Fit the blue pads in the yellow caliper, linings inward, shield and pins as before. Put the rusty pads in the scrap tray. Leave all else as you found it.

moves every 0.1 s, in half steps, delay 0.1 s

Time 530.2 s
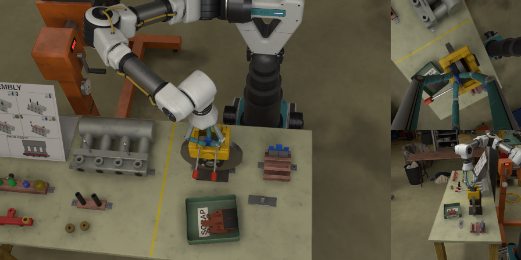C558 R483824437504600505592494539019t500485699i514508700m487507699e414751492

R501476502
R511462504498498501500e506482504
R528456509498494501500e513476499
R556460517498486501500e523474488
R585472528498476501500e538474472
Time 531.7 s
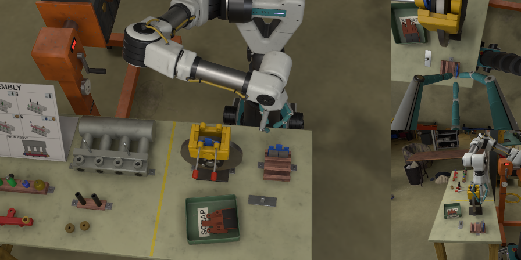C558 R535832452500600502544498590020t500484699i514508700m486508699e449747467

R545620517496452500500
R529614511497458499500
R517596508497468499500
R509572505497478499500
R504544505497486499500
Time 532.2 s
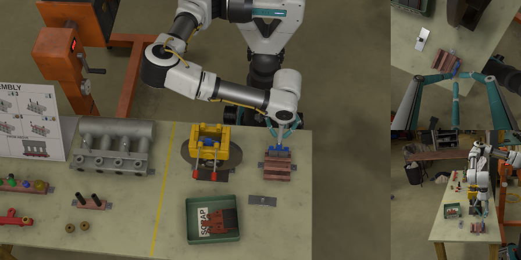C558 R541854454500600501518499598020t500484699i514508700m486508699e455757460

R503522503
hold
hold
hold
hold
R503512501
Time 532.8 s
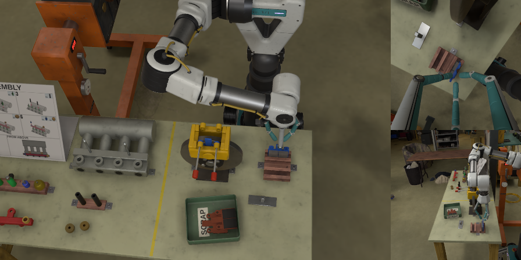C558 R541858454500600500514500599020t500484699i514508700m486508699e456761459

R504524500
R504534500
R504532500500502500500
R503522501
hold
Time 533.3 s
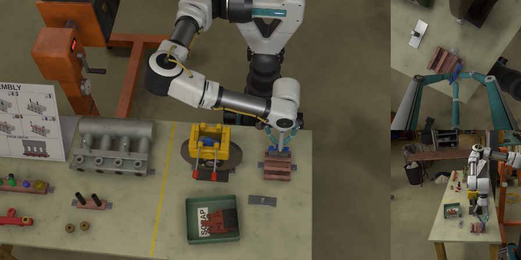C558 R541863454500600500514500599020t500484699i514508700m486508699e457764458

hold
Rt500502501i497498500m501499501
Rt500504501i495497500m503498501
Rt500505500m504498500
Rt500507500i495497500m505497500
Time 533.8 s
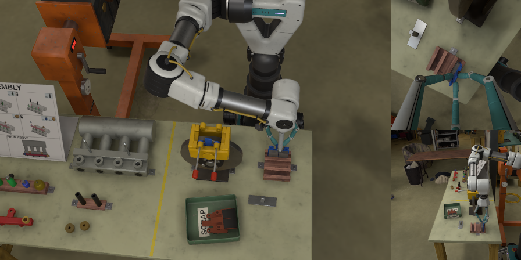C558 R541864454500600500515500599014t500487700i511506700m488507700e457764458

Rt500506500i495497500m505497500
Rt500501500i499499500m505498500
Rt500505498i495497498m505497498
Rt500510496i489493495m510494495
Rt500516494i483489492m514490493
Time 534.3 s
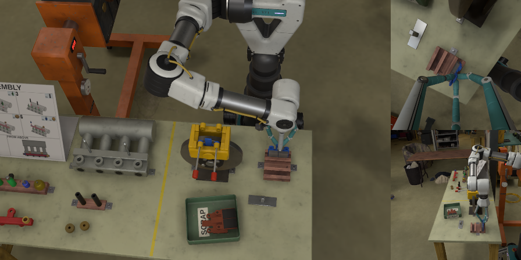C558 R541864454500600500515500599006t500491700i508505700m493505700e457764458

Rt500516494i484489492m514490493
Rt500516494m513489494
Rt500515494i486488493
hold
Rm512489494
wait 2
R501484502i487487493m511488494
R501466502
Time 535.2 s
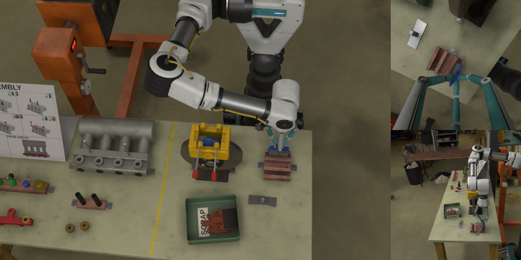C558 R541864454500600500515500599002t500492699i505504699m495504699e457764458

R501440502
R501420502
R501394502e484442523
R496378502
R489368500
